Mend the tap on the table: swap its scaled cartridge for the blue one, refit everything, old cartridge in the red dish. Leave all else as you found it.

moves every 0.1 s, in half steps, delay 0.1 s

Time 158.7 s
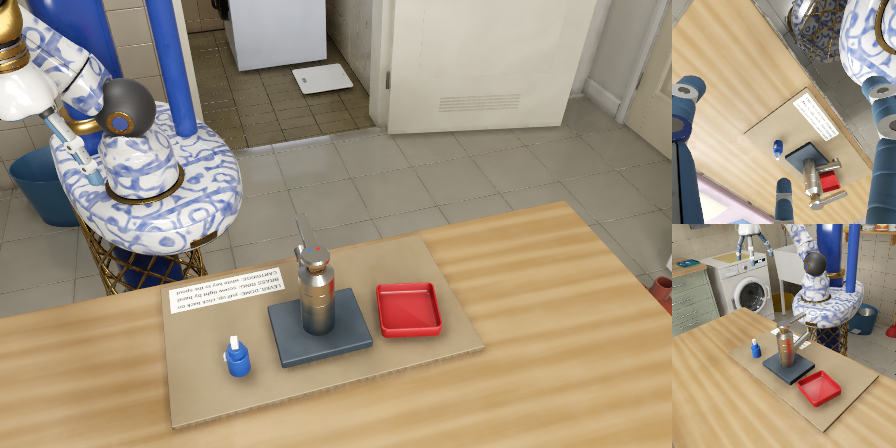C541 R397617414499600500580501559142t500418647i571541647m429541647e347572475

hold
R502498500
R506488501496504500500
R516470500490512501500e523480519
R531452502486518502500e540466531
R547440502482524502500e559458537
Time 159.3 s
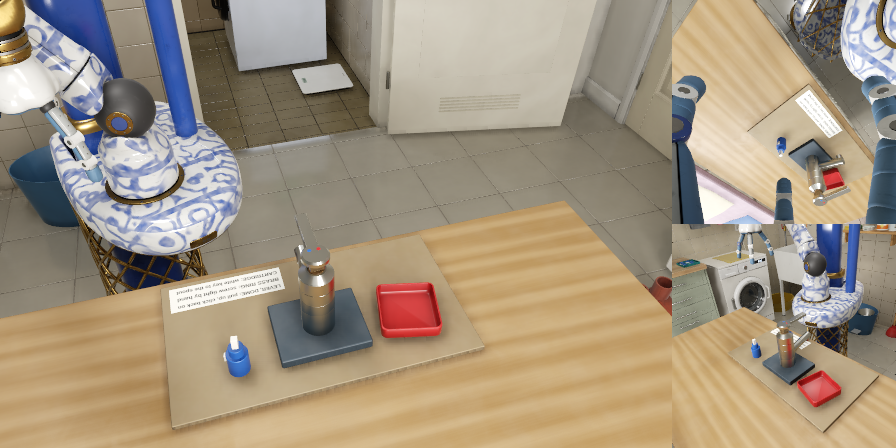C541 R398614413499600497583503556142t500418647i571541647m429541647e349570477

R565434502478528503500e576454541
R587436503478530501500e593452539
R611446500478530501500e611454531
R630464494482530500500e625462517
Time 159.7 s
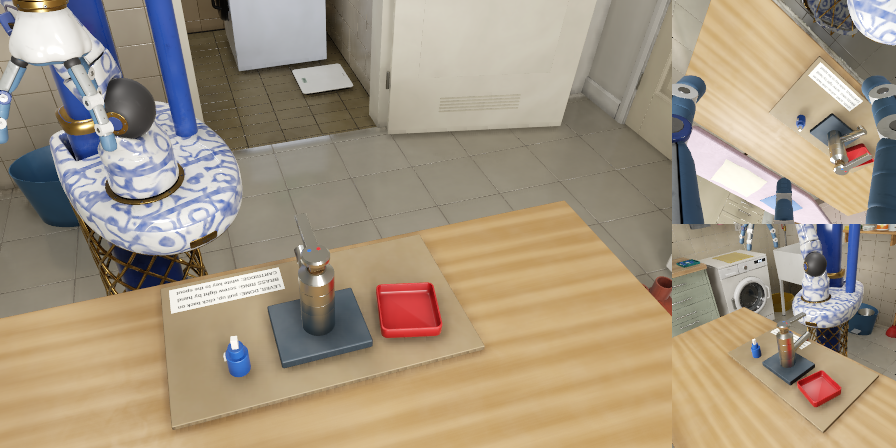C541 R412600414495598482592512537142t500418647i571541647m429541647e365560485

R646492488486528500500e633472500
R655522479492526497500e635484481
R654550473499526494500
R647576468507526491500
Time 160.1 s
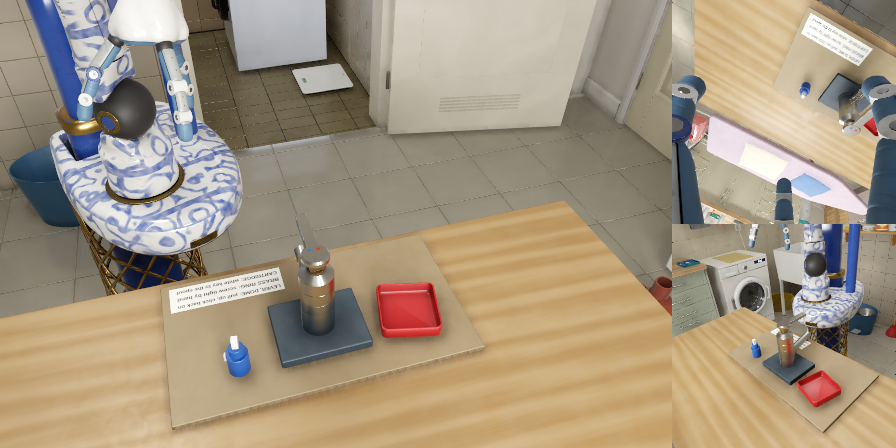C541 R442597411489596473598515514142t500418647i571541647m429541647e394554485

R635594467511526489500e607522434
R617602469516526486500e583530423
R595602470520524483500e563534422
R580594476520522483500e548534428
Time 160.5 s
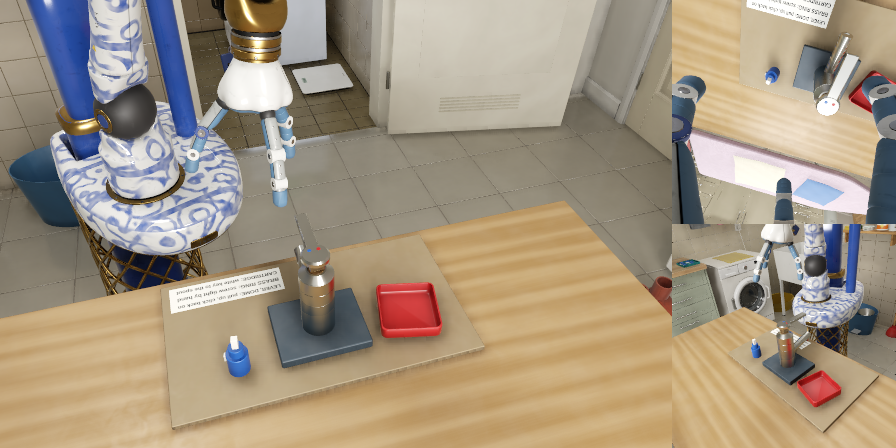C541 R472616405490598483599509494142t500418647i571541647m429541647e419558471

R562578482518520486500e533532438
R543560487515518488500e522528451
R527540491511512491500e512520468
R514520496505506493500e504508483
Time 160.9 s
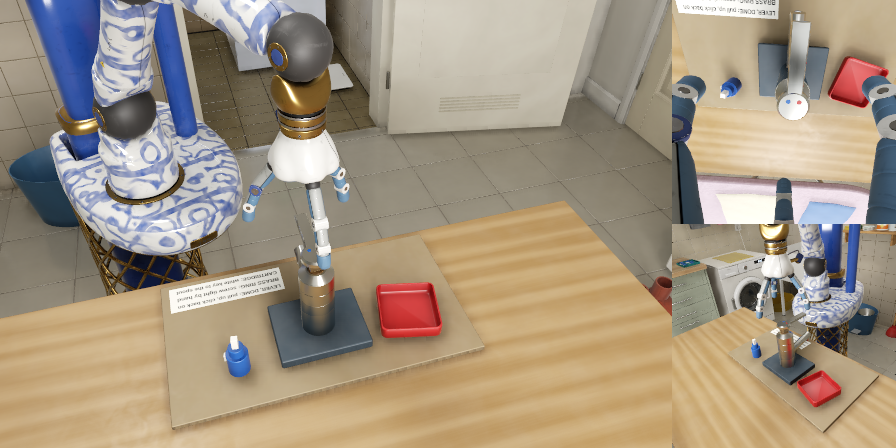C541 R486634401497600497598502479142t500418647i571541647m429541647e428566456

R504506500
hold
hold
hold
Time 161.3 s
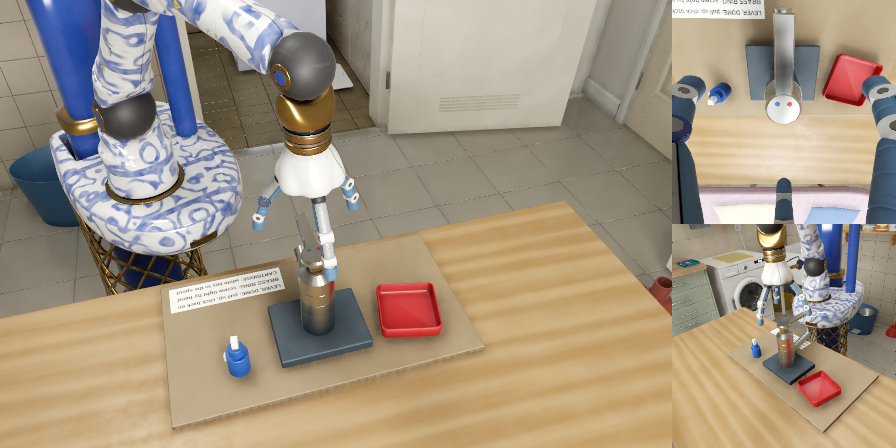C541 R488637400500600500597500477142t500418647i571541647m429541647e429567454

hold
R500510500t500504500i497498500m503498500
R500518498502502500500t500509500i492495500m508495500
R500522498t500512500i490494500m510494500
R498522500t500510500i491495500m509495500
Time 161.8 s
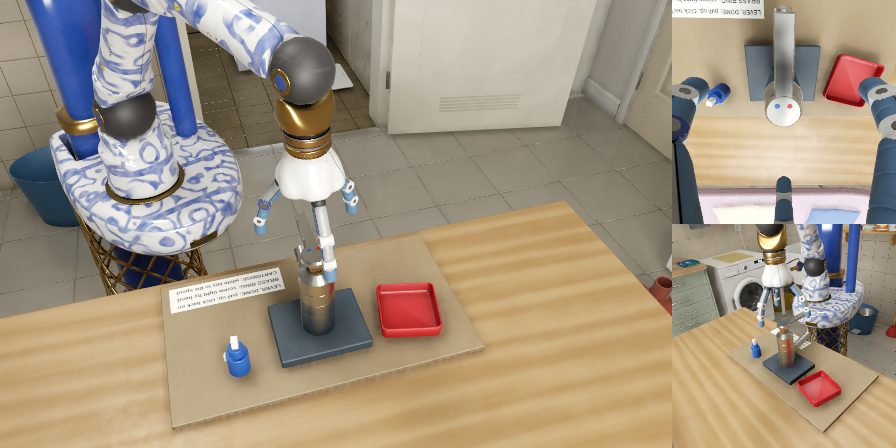C541 R489638400500600500597500476138t500423647i567538647m433538647e429567454

R498520500t500507500i491495500m509495500
R500518500t500505500i491495500m509495500
R500518500t500505500i491495500m509495500
R500518500t500506500i491495500m509495500
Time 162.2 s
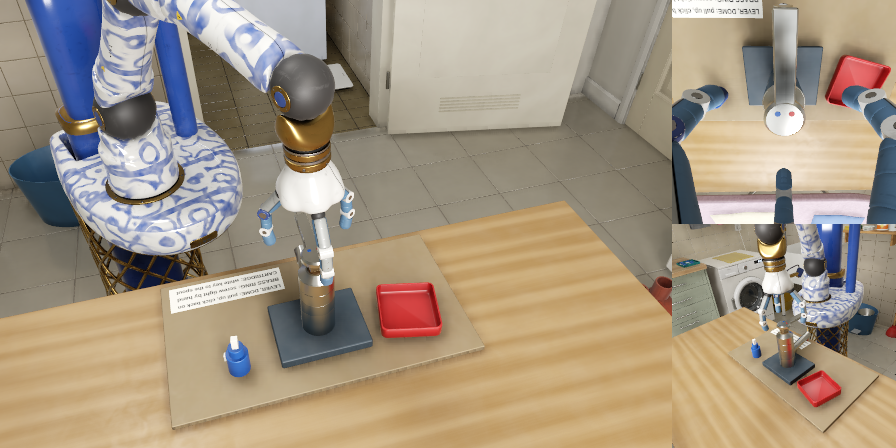C541 R488643400500600501597500476112t500434647i555531647m445531647e429568453

R500518500t500507500i491495500m509495500
R500516500t500508500i490495500m510495500
R500510500t500508500i490494500m510494500
Rt500508500i490494500m510494500
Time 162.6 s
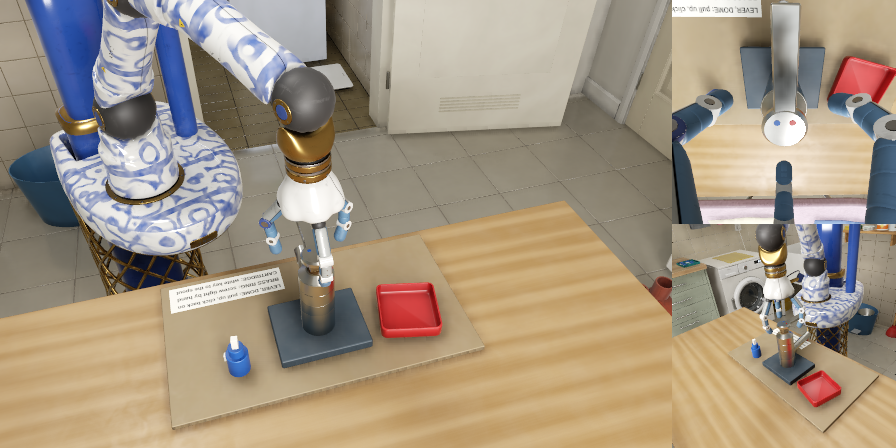C541 R488647400500600501597500476089t500443647i544525647m456525647e429568453

Rt500508500i495497500m505497500
Rt500508500i495497500m505497500
Rt500511500
Rt500505499i492496498m508496498
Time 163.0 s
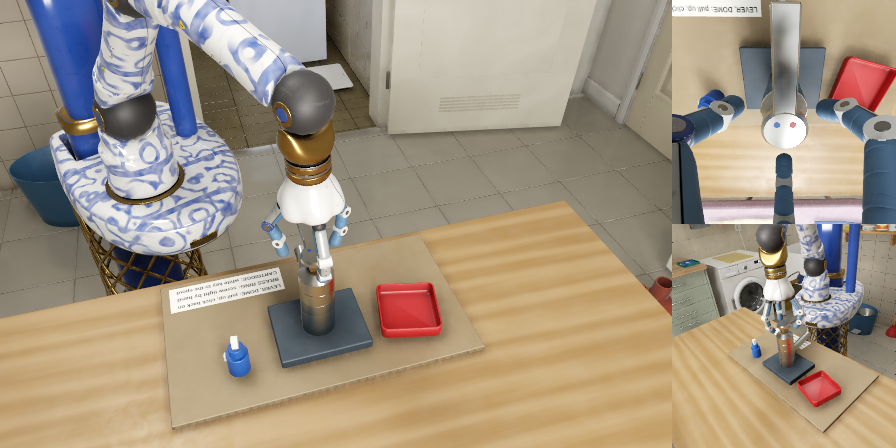C541 R488648400500600501597500476069t500453647i535520647m465520647e430568453

Rt500518495i476486490m524486490
Rt500504500i501500500m499500500
Rt500506501i504502502m496502502
Rt500506502
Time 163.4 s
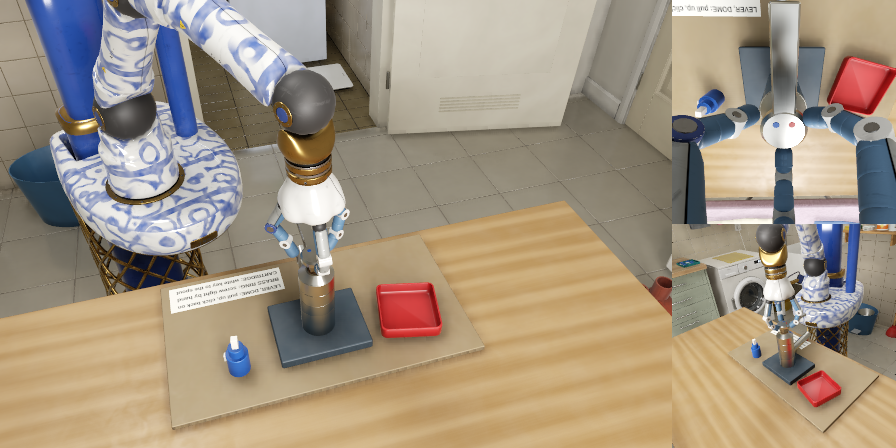C541 R489648400500600501597500476043t500468645i525514644m476513644e430568453

Rt500511501
Rt500510500i499500500m501500500
Rt500509496i485492495m515492495
Rt500520489i471483486m529483486
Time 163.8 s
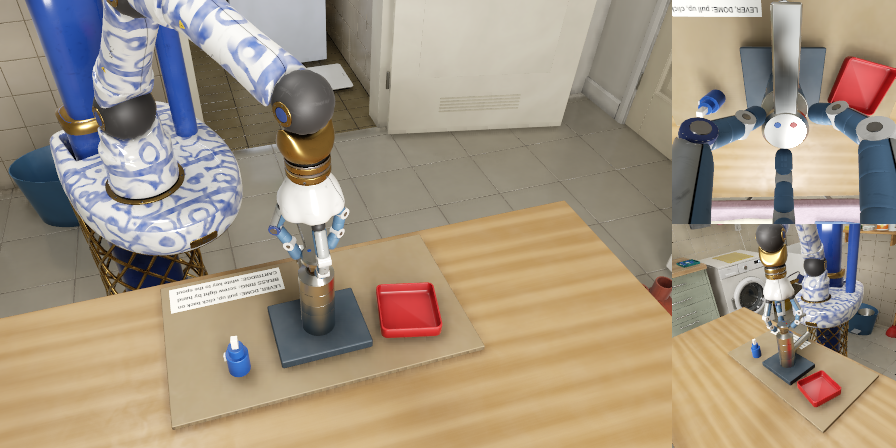C541 R488647400500600501597500476046t500474648i529517646m471516646e429568453

Rt500530481i462478474m537478474
Rt500532481i462479473m537480474
R502490500t500531481
R502478500i463479473
R502462500
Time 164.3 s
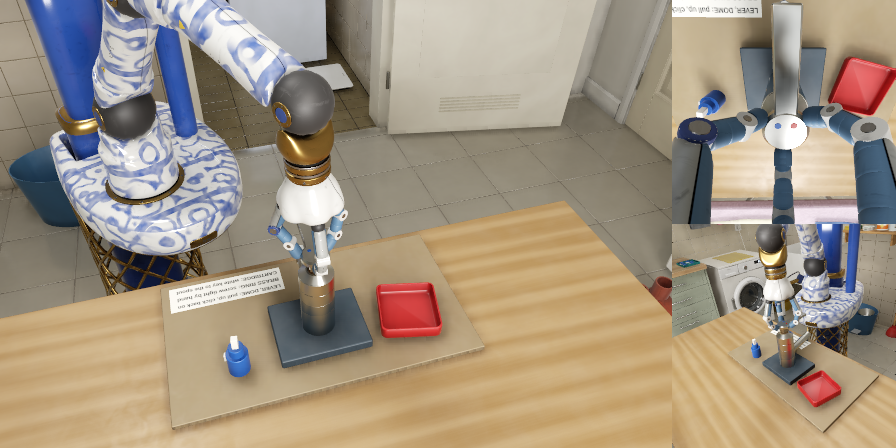C541 R488648400500600501597500476036t500475646i524513645m477512645e429568453

R500456500t500530482
R480462504498500500500
R445470511
R415482516496500499500
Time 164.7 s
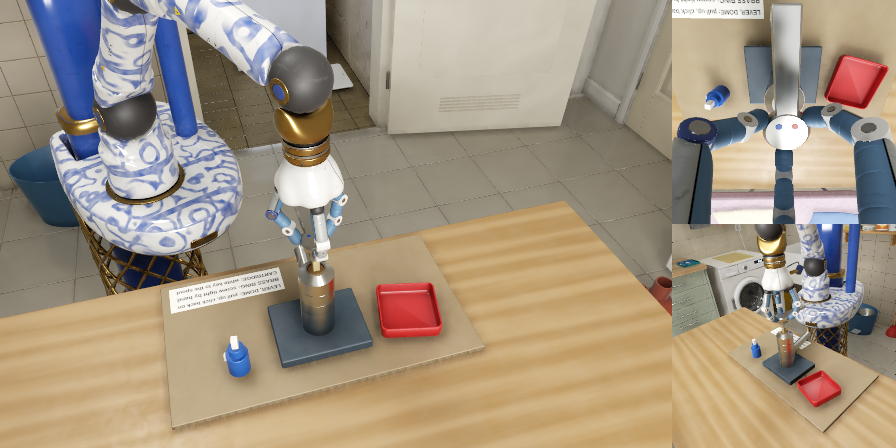C541 R487640400500600500597500476036t500476645i524514645m477513645e427566455

R404496520494500499500
R404516522492500499500
R410536519490500499500t500529483i463478472m536479473
R419554516490502499500
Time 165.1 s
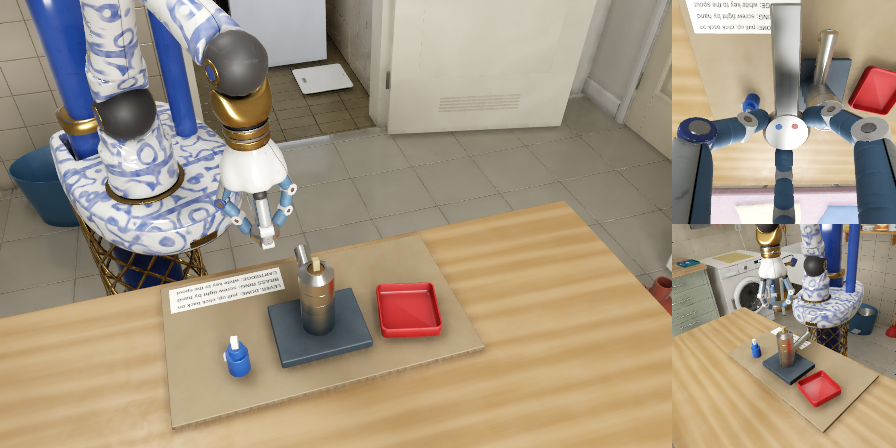C541 R467639404502600495597497476036t500476645i524514645m477513645e414558467

R437572514492502499500
R455586510492500499500
R472594505492500499500
R484598504492500499500
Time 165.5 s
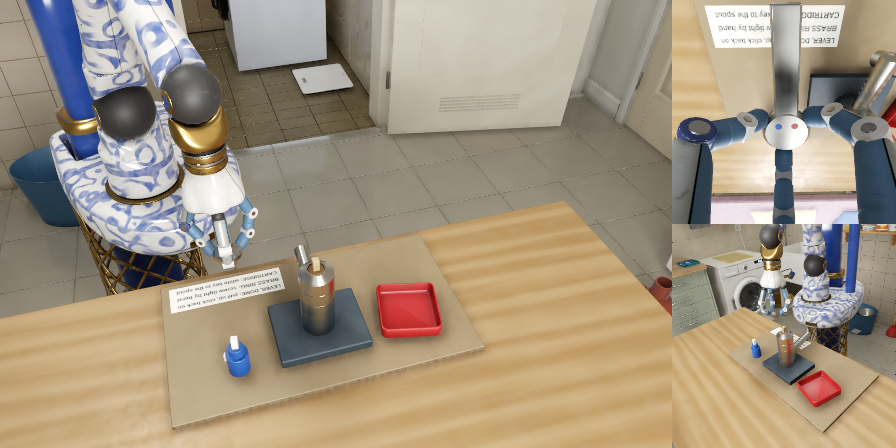C541 R453655407504599488597493476036t500476645i524513645m477513644e408556473

R494600503492502499500
R498592500
R500576500498500500500
R500556500
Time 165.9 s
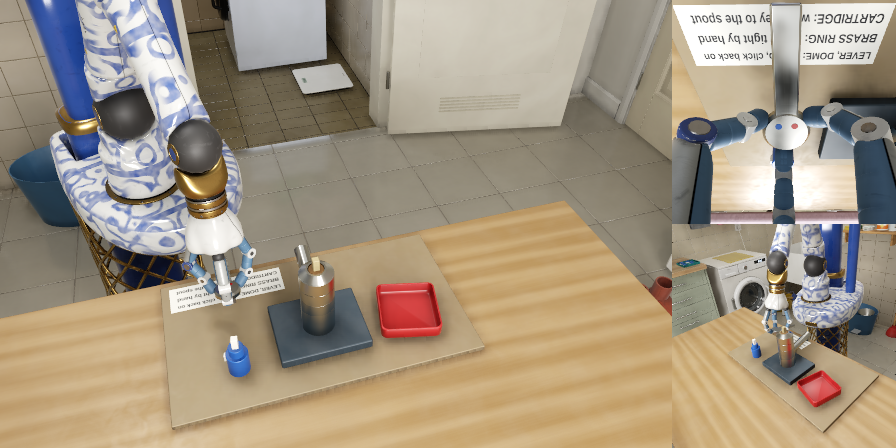C541 R451677408505598483597491476036t500476645i524513645m477513644e413558465

R500538500498500500500
R500522500
hold
hold
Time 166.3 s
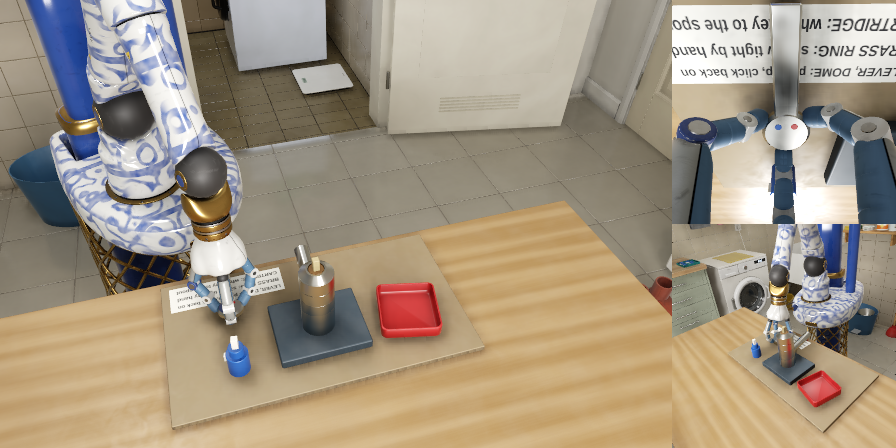C541 R451686408505598482597491476036t500476645i524513644m477513644e418561460

hold
R500504500t500515493i479487490m521488490
Rt500501500i499500500m501500500
Rt500499500i501500500m500501500
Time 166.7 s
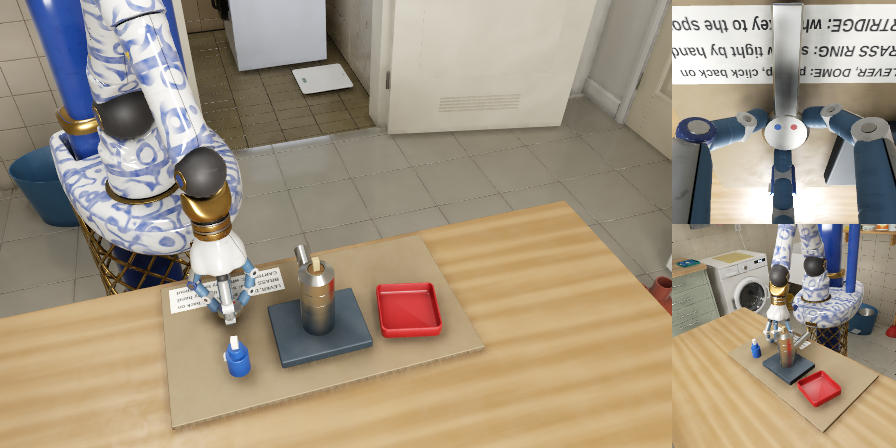C541 R451686408505598482597491476037t500475645i524513645m476512645e418561460

Rt500499500i501500500m500501500
Rt500499500i501500500m500501500
R502496500t500498500i501501500m499501500
R502468500t500489501i508505501m492505501
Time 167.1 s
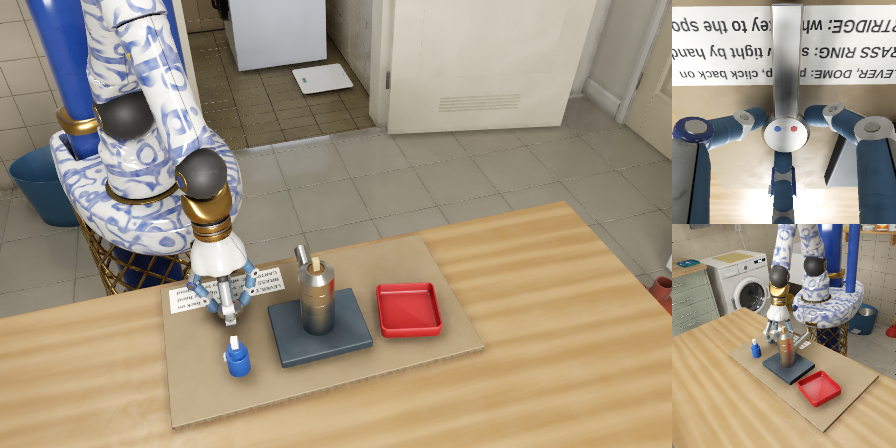C541 R451686408505598482597491476042t500473645i526514645m474514645e418561460

R500438500t500486501i511507501m490507501
R500416500504500500500t500490501i508505501m493505501
R502404500506500501500
R510400499506500501500
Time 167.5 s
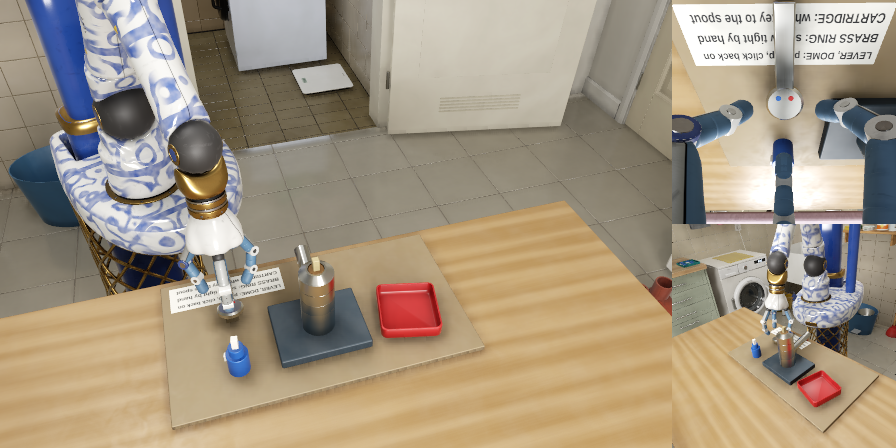C541 R451672408505598483597491476064t500460647i535520646m465520646e413558466

R518402498508498501500
R532408494510498503500
R547414488510500503500
R567430486510500503500
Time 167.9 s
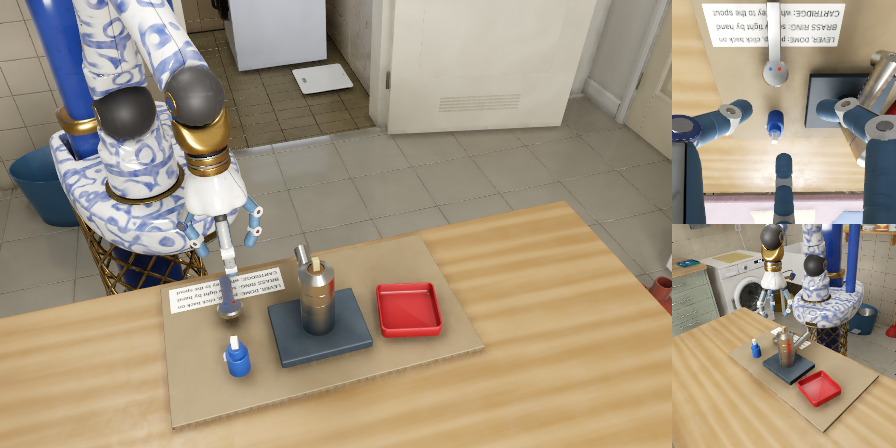C541 R456651407503599489597494476065t500460647i536521646m465520646e409556472

R581448484510500503500
R590468481510500503500
R596486480510500503500
R596508480508498501500
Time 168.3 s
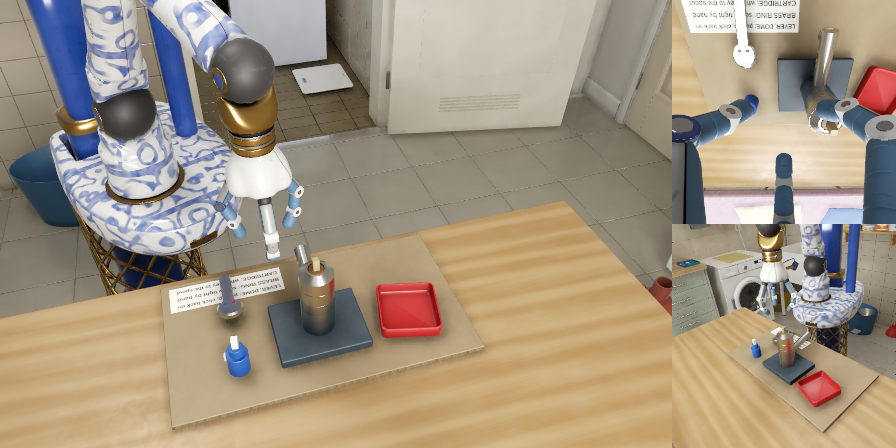C541 R474641403500600496597499475065t500460647i536521646m465520646e417559464

R584530482506500499500
R553558489
R522578495502500500500
R504572500
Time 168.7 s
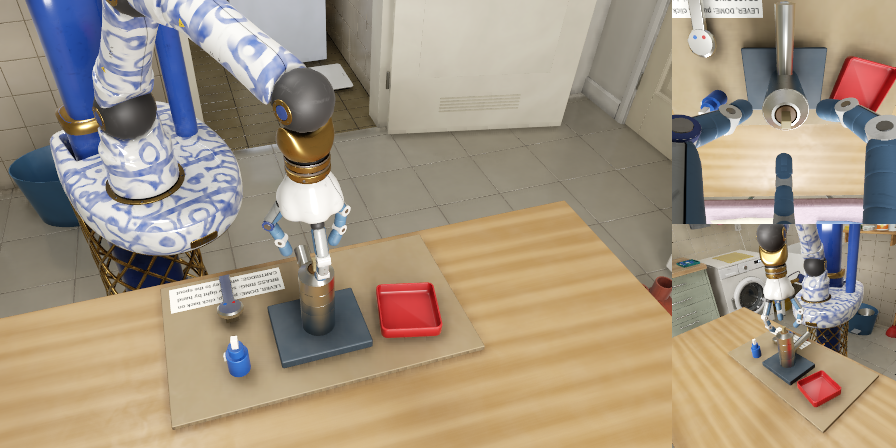C541 R488649400500600500597501475065t500460647i536521646m465520646e429568453

R500554500
R500528500
R500508500
hold
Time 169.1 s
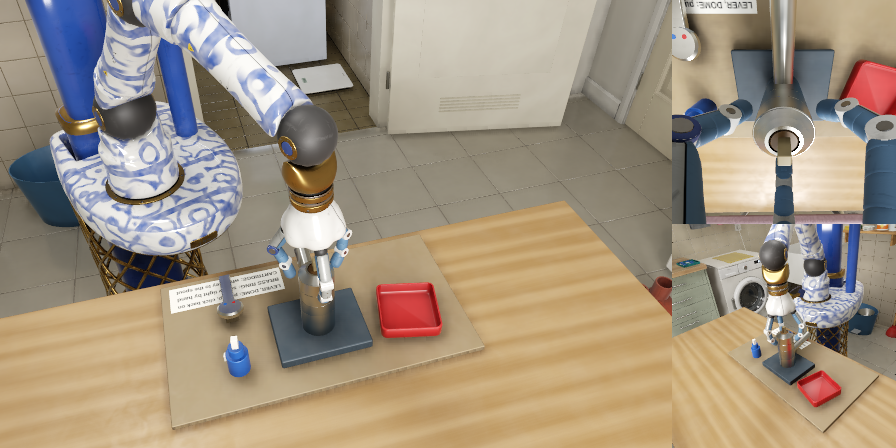C541 R489659400500600501597501476065t500460647i536521646m465520646e431570450

hold
Rt500506500i496498500m505497500
Rt500511500i491495500m509495500
Rt500512500i490494500m510494500
Rt500504500i490494500m509495500
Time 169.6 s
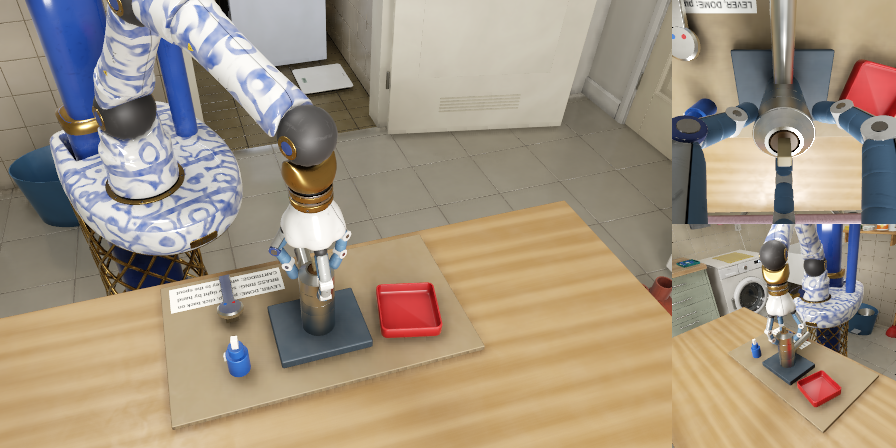C541 R488659400500600501597500476053t500466647i530518646m471517647e431570451

Rt500508497i492496498m509495497
Rt500523490i475485487m526485486
Rt500536481i461477473m540477472
Rt500538479i458475469m543475468
R500490500m542475468
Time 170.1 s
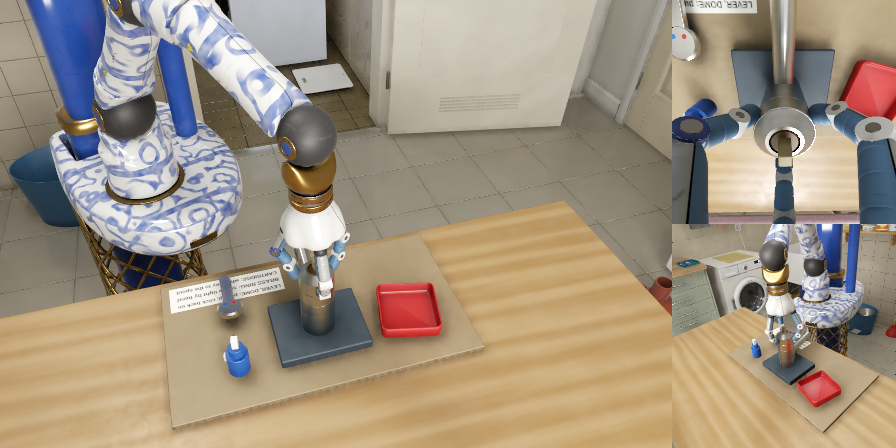C541 R488659400500600501597500476048t500468646i528517646m473516646e431570450

R500474500
R500446500
R500424500
R506422517500512500500
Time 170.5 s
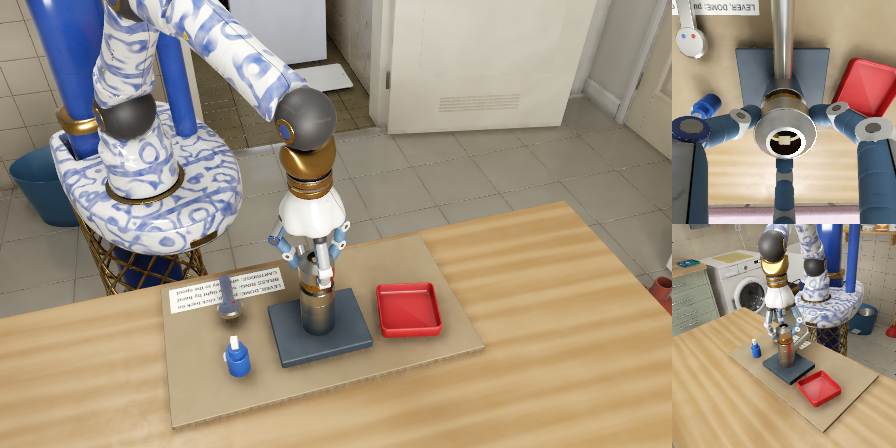C541 R488651400500600500597500475047t500469646i528517646m473516646e430569452

R518436548500532500500
R531462573500552502500
R537490588502568502500
R538516592502582502500
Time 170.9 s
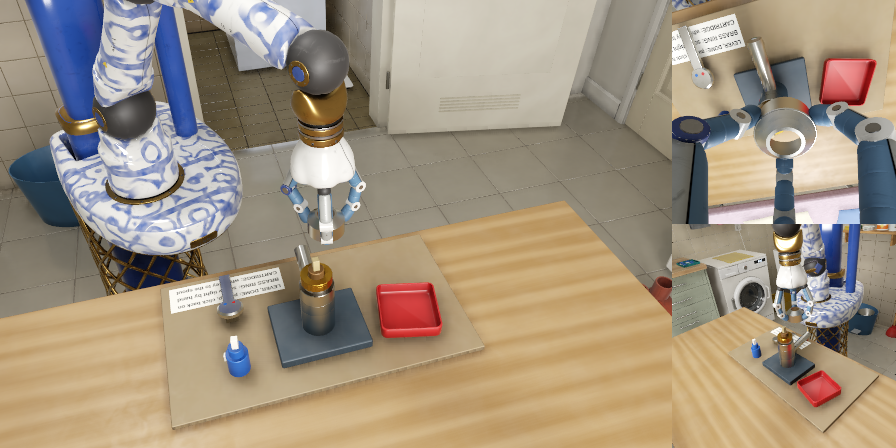C541 R493640412500600500586500448047t500469646i528517646m473516646e429565459

R535534590502592502500
R532554579502596502500
R526574563500600500500
R520588546500598500500
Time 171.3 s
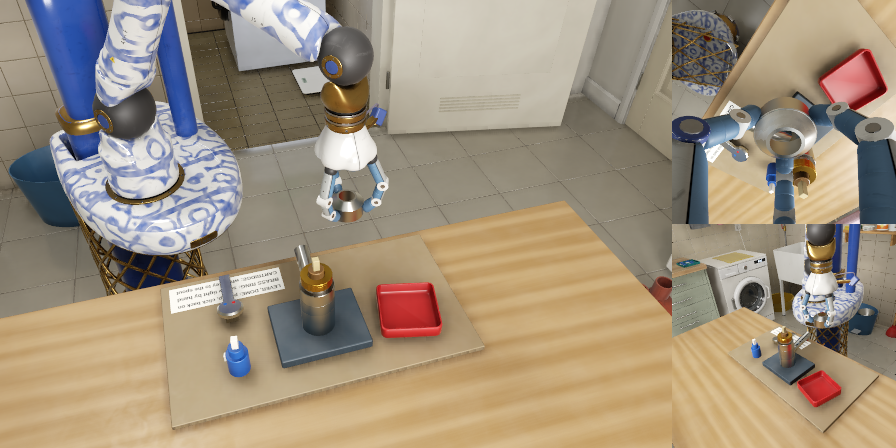C541 R501649430499600500533500406047t500469646i528517646m473516646e432564467

R512596529502594500500
R506602513502586500500
R502604504500574500500
R500594500500554500500
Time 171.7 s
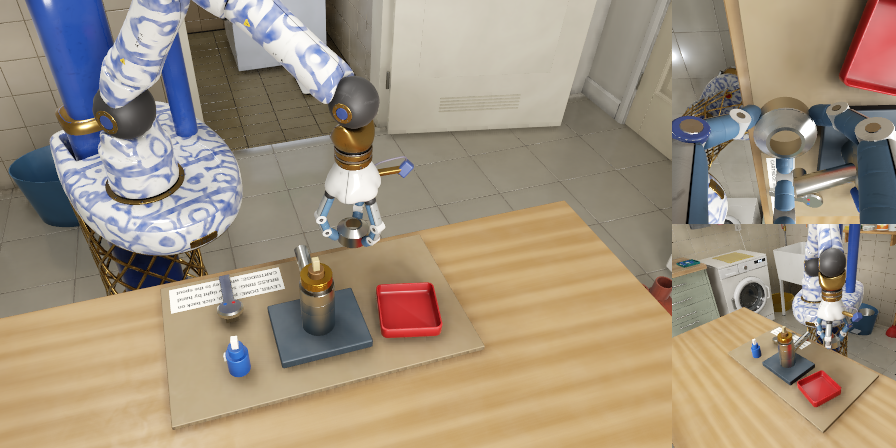C541 R503671435499600500466500406047t500469646i528517646m473516646e440568469

R498576498500532500500
R498556500500516498500t500536481i459473469
R500540500498506498500
R500524500
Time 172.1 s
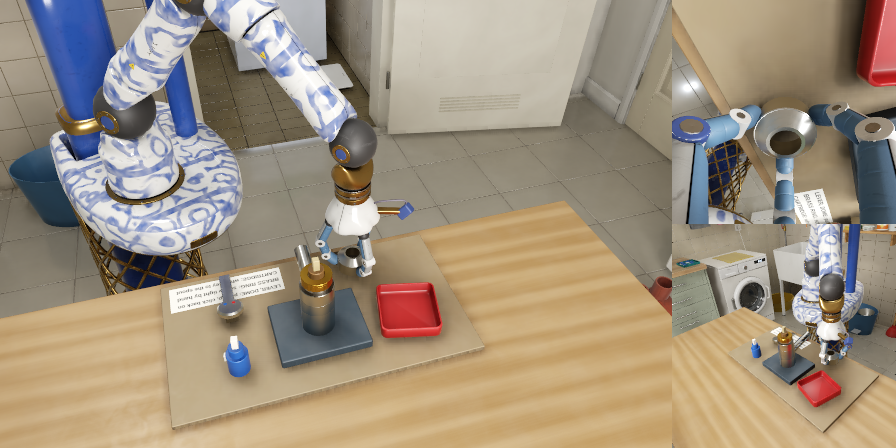C541 R503686436500600500446500416047t500469646i528517646m473516646e448573467

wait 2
Rt500528487i467479480m533480479
Rt500510497i488492496m513492496
Rt500499500i500500501m500500501
Rt500499500i501500500m499500500
Rt500499500i501501500m499501500
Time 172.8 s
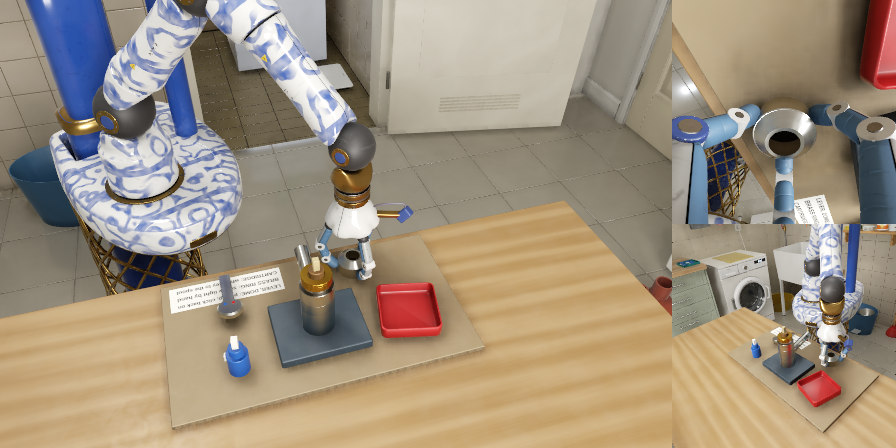C541 R503688436500600499446499416050t500467646i529517646m472516646e449574467

R500498500t500499500i501501500m499501500
R500470500502502500500t500495500i504502500m495503500
R500438500500508500500t500491500i507503500m492504500
R498414500500526500500t500493500i505502500m494503500
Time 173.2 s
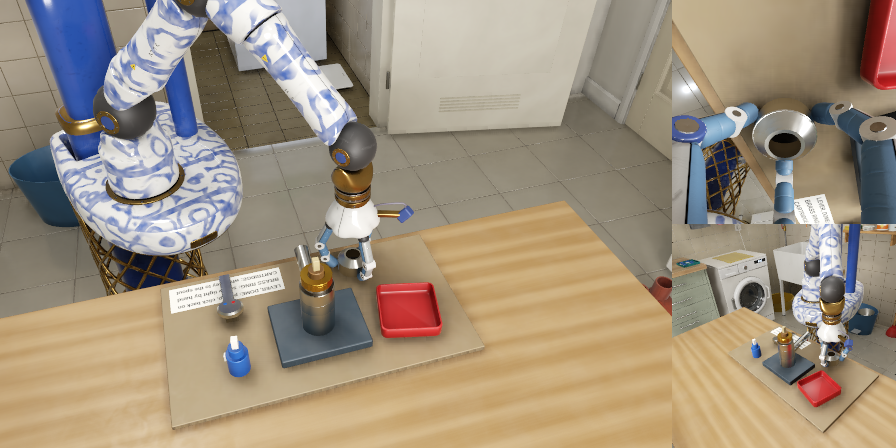C541 R503686436500600500446500416056t500464646i531519646m470518646e448573468

R500402500500544500500t500497500
R499398494502562502500
R497400488502576502500
R489406475500588502500
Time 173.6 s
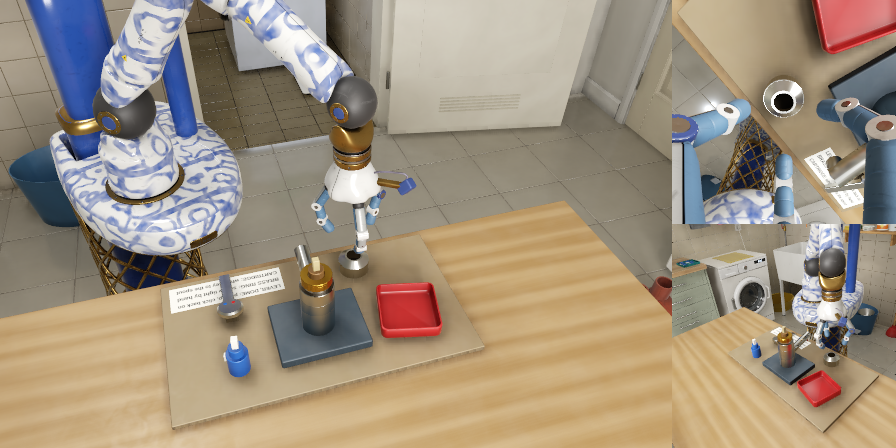C541 R503665435500600500422500437067t500458646i536521646m464521646e441567473

R483412462500594502500
R477424442502596502500
R471440429502596502500
R467462415500592502500
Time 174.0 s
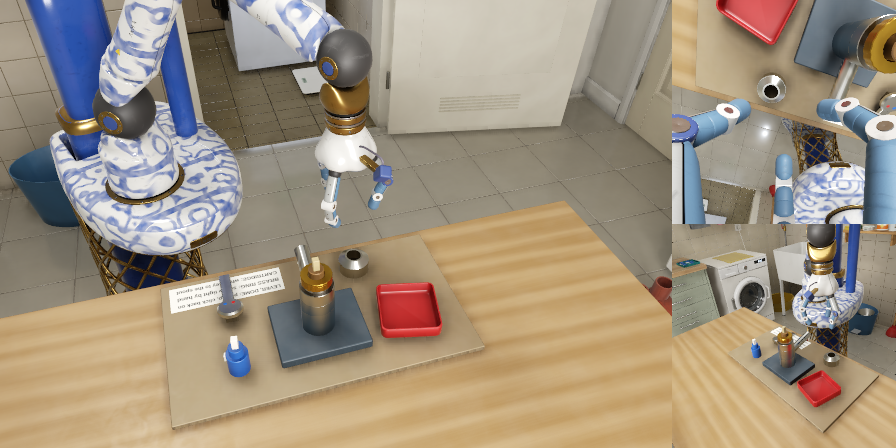C541 R499646427500600500400500502067t500458646i536521646m464521646e437564474

R465480410500586502500
R463500410500576500500
R463520416498562500500
R477550442498542500500e530524480
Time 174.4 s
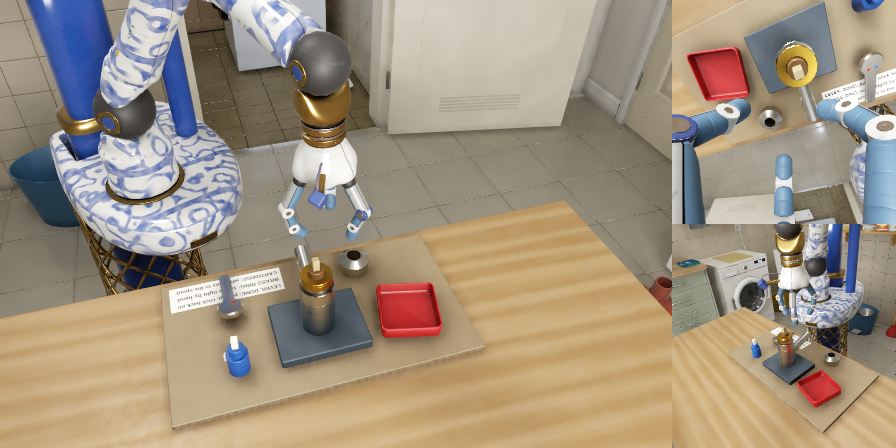C541 R492641408500600501422500563067t500458646i536521646m464521646e439567468

R491576473500522500500e533524494
R499572494500508500500
R498552498498502500500
R498528500
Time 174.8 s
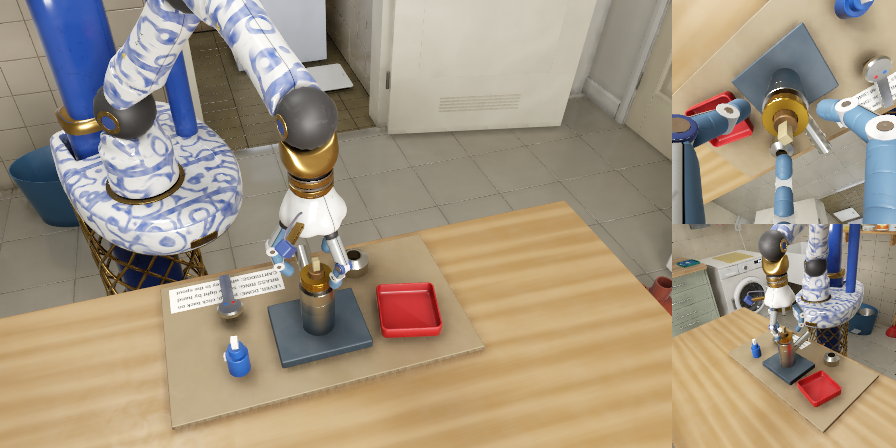C541 R489654400500600501437500578067t500458646i536521646m464521646e445572465

hold
R500500502
hold
Rt500502500i498499500m502499500
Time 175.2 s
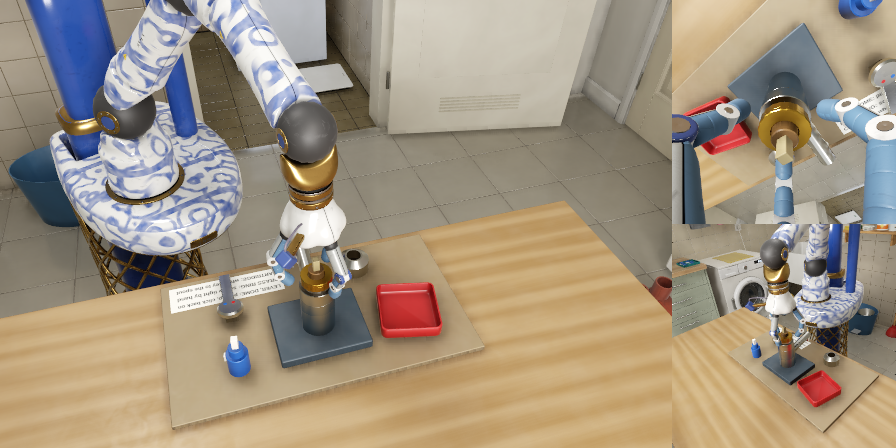C541 R488658400500600500437500578067t500458646i536521646m464521646e446573465

Rt500508500i493496500m507496500
Rt500512500i490494500m510494500
Rt500511500i490494500m510494500
Rt500511500i490494500m510494500
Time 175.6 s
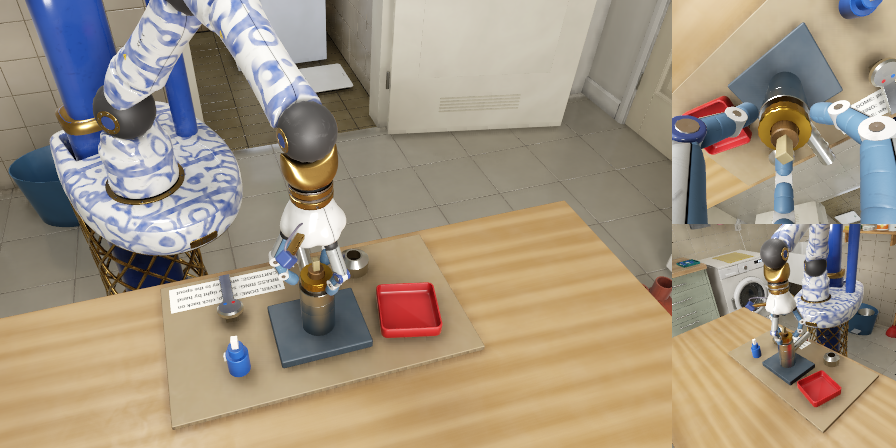C541 R488658400500600500437500578050t500468646i529517646m471517647e446573465

Rt500502499i496498498m504498498
Rt500516493i478487489m522488489
Rt500530484i463478474m537479474
R500498500500498500500t500536478i457475465m543475465
R500498500500484500500t500535479i457476466m542476466
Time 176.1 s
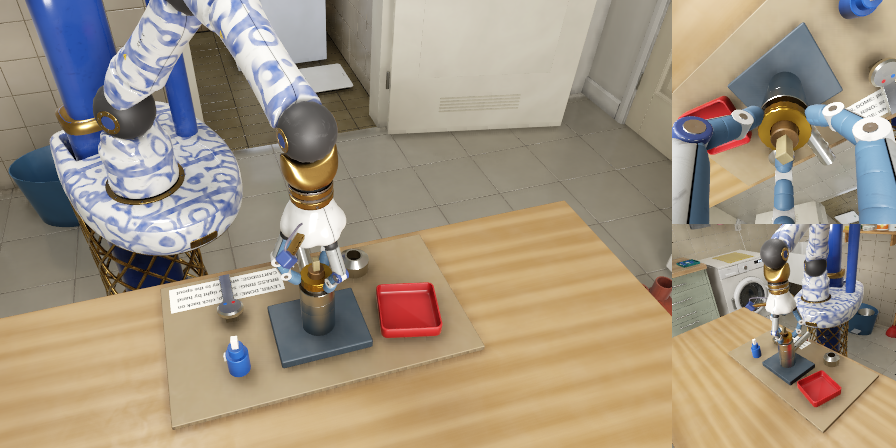C541 R488658400500600500437500578042t500472646i526514646m475515646e446573465

R500500502500468500500i458476467m542476467
R500498502500450500500t500533480
R498498502500440500500
R498500502500458500500
